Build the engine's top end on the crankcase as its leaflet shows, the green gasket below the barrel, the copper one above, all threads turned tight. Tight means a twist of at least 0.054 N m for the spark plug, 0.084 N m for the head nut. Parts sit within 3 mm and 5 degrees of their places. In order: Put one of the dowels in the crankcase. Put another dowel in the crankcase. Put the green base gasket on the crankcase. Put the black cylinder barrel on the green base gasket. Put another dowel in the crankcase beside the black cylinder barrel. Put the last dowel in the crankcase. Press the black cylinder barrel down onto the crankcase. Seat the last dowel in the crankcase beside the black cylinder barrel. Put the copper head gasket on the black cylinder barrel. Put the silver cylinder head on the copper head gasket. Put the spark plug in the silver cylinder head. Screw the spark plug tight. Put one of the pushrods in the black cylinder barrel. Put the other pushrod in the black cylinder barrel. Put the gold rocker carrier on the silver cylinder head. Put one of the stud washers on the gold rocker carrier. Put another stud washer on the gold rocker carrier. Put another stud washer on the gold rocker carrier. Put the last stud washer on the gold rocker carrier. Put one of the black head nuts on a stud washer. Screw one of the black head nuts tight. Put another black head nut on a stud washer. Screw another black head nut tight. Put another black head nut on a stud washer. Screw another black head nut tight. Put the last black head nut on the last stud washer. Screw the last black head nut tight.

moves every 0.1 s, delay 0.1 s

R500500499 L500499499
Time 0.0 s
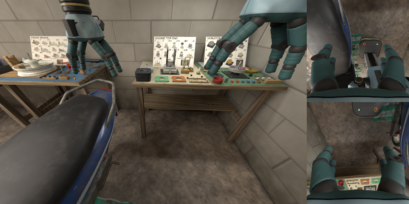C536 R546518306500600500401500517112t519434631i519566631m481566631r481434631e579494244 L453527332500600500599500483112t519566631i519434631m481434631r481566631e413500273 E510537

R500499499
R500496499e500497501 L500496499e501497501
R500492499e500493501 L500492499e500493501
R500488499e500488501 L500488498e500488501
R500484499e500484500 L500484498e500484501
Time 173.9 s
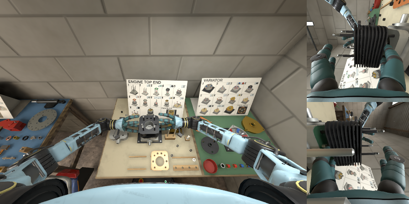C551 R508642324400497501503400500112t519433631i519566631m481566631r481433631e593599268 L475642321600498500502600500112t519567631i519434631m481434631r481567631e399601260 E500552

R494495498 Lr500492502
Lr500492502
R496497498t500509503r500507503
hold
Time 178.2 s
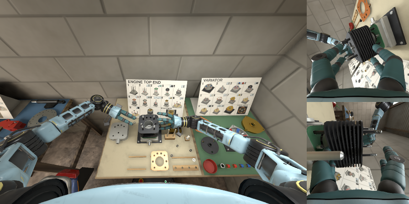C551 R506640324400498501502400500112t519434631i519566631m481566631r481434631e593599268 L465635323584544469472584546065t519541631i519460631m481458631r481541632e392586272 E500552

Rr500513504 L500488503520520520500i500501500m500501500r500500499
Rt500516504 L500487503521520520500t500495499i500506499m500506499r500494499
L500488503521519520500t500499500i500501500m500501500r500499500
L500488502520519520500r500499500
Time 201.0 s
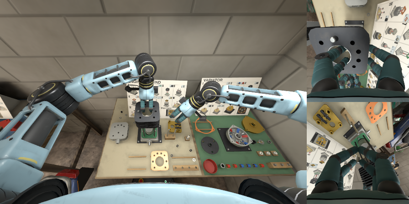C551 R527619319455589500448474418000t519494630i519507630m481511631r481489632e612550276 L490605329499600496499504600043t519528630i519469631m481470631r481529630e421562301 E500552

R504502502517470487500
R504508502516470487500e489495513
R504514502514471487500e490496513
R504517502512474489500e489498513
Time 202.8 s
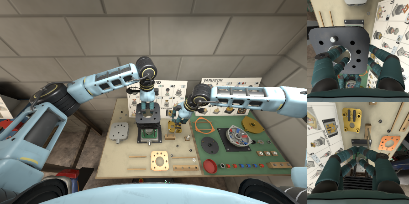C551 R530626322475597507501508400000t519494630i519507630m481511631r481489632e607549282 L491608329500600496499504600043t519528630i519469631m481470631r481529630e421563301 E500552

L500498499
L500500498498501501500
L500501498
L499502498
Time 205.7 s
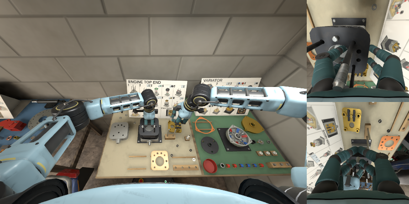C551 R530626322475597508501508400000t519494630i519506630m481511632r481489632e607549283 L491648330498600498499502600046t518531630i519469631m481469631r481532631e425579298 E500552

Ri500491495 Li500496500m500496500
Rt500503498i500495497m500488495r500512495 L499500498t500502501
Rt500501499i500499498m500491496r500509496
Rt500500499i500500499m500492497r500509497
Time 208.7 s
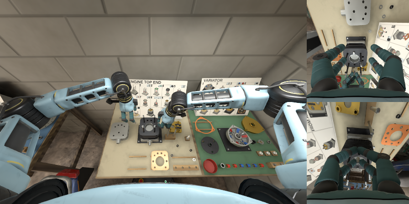C551 R510636320476597506507508401000t519494629i519506627m481510631r481490631e592555296 L464619323500600499500501600057t519537631i519463631m481463631r481536631e397567288 E500552

R494511499 L458526487500500500500
R498506499 L470521491
Rt500502499i500498499m500491496r500509496 L482513495
Rt500505498i500493497m500486494r500514494
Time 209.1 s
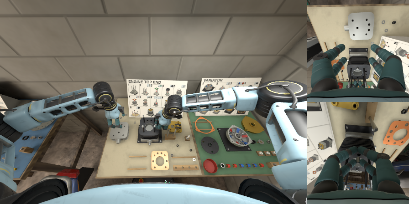C551 R507641320475597506508508401000t519492630i519507629m481511632r481489632e588557298 L448628320500600500500500600057t519537631i519463631m481463631r481536631e385567276 E500552

Rt500506498i500491496m500484493r500515493
L500500498
Rt500500501i500501500m500493497r500507497
hold
Rt500499500
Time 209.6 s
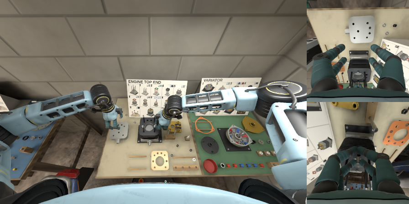C551 R507641320475597506508508401000t519493630i519507629m481511632r481489631e588557297 L446629319500600500500500600057t519537631i519463631m481463631r481536631e384567275 E500552

Rr500507498
Rt500503498i500495498m500488495r500511495
Rt500506497i500491496m500484493r500515493
hold
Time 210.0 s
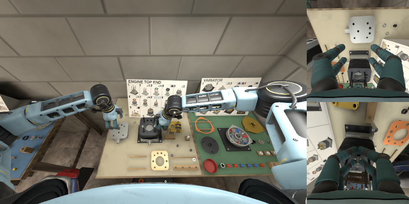C551 R507641320475597506508508401000t519493629i519507629m481511632r481489631e588557298 L446629319500600500500500600057t519537631i519463631m481463631r481536631e384567275 E500552

Rt500503499i500496499m500489495r500511496
R501500500t500500501i500501501m500493497r500506498 L502500499
R502500500t500499501
hold
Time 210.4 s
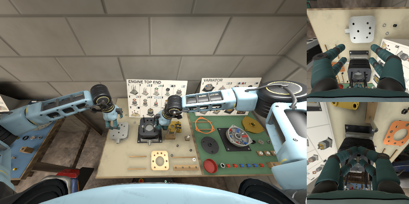C551 R507641320475597506508508401000t519493630i519507629m481511632r481489632e588557298 L446629319500600500500500600057t519537631i519463631m481463631r481536631e384567275 E500552

Rt500502499i500497499m500491496r500509497
Rt500505497i500492496m500486494r500514494
Rt500507497i500491495m500485493r500515493
Rt500503499i500495498m500489495r500511495
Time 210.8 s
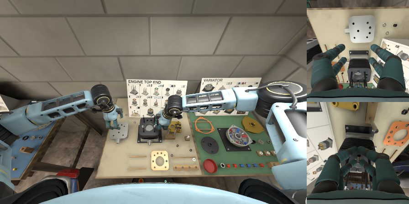C551 R507641320475597506508508401000t519494629i519506629m481510632r481489632e588557297 L446630319500600500500500600057t519537631i519463631m481463631r481536631e384567275 E500552

R500500499499500500500t500500501i500501500m500493497r500507497
R500501499497500501500
R500502498496500502500r500507498
R501502498495500503500t500502499i500497499m500491497r500509497
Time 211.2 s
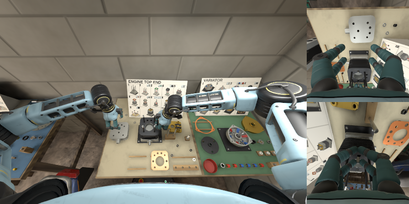C551 R507641320474597504508506400000t519493630i519508629m481511632r481489631e588557297 L446630319500600500500500600057t519537631i519463631m481463631r481536631e384567275 E500552

R501502499495500502500t500505497i500492497m500486494r500514494
Rt500506497i500490496m500484493r500515493
Rt500503498i500495498m500488495r500511495
Rt500499500i500500501m500493497r500506497
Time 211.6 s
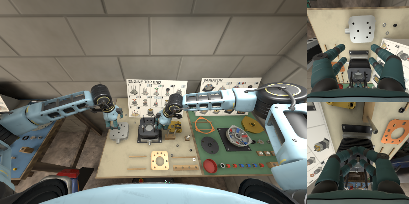C551 R507642320472596499508501400000t519494630i519506629m481511632r481490631e588558297 L446630319500600500500500600057t519537631i519463631m481463631r481536631e384567275 E500552

Ri500501500
hold
Rt500502500i500497499m500491497r500509497
Rt500505498i500492496m500486494r500514494
Rt500507497i500490495m500485493r500515493
Rt500503499i500495498m500489495r500511496
Rt500500501i500500501m500493497r500507498
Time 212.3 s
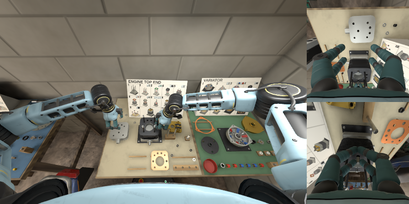C551 R507642320472596499508501400000t519494630i519506629m481510632r481490631e589558297 L446630319500600500500500600057t519537631i519463631m481463631r481536631e384567275 E500552

Rt500499500
hold
Rt500502499i500498499m500492497r500508497
Rt500505498i500493497m500487495r500513495
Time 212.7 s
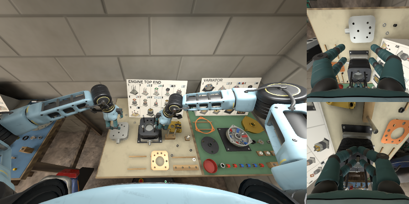C551 R507642320472596499508501400000t519493630i519507630m481511632r481489632e589558297 L446630319500600500500500600057t519537631i519463631m481463631r481536631e384567275 E500552

R500501498t500507497i500491495m500485493r500516493
R500502498t500505498i500493496m500487494r500513494
R500503498t500501500i500500499m500493497r500507497
R501503499t500500501
R501504499t500499500
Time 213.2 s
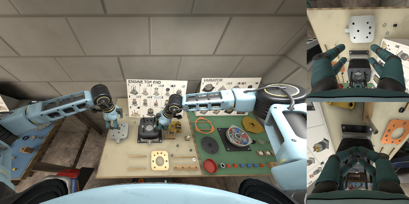C551 R507643319472596499508501400000t519494630i519507629m481511632r481489632e588559297 L446630319500600500500500600057t519537631i519463631m481463631r481536631e384567275 E500552

R501504499t500501500i500499500
R500505499t500503499i500495499m500489496r500510496
R500504499t500507497i500490496m500485493r500515493
hold
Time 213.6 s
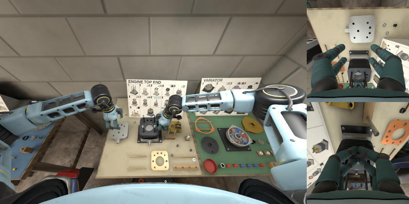C551 R507644319472596499508501400000t519494630i519507629m481511632r481489632e588559297 L446630319500600500500500600057t519537631i519463631m481463631r481536631e384567275 E500552

Rt500501499i500498499m500492497r500508497
Rt500499500i500501500m500493497r500507497
Rt500499500i500502501m500493498
Rt500502499i500498499m500490496r500510496
Rt500506497i500492496m500485493r500515493
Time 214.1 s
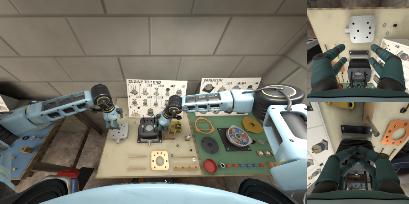C551 R507645320472596499508501400000t519493630i519507629m481511632r481489632e588560297 L446630319500600500500500600057t519537631i519463631m481463631r481536631e384567275 E500552

hold
hold
Rt500504498
Rt500502498i500497498m500487494r500513494
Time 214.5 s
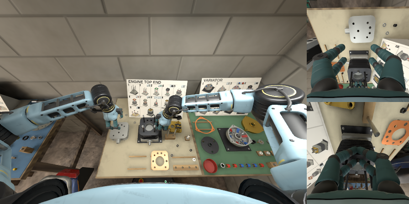C551 R507645320472596499508501400000t519494629i519504628m481510631r481490631e588560297 L446630319500600500500500600057t519537631i519463631m481463631r481536631e384567275 E500552

Rt500496500i500505501m500494497r500506497
Rt500489502i500513503m500503499r500497499
Rt500487502i500516503m500506500r500495500
Rt500490502i500512503m500506500r500494500
Rt500496500i500506501
